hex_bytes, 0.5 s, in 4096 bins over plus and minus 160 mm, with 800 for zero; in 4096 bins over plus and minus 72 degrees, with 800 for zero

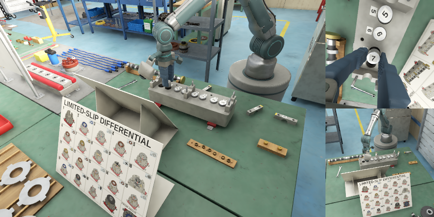R -18 514 806, 0 100 0, -54 0 -84, 31. Base. Camera 633, -4 64 77, 100 7 0

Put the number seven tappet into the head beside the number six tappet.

80C7F88E7800800800BD5800800800
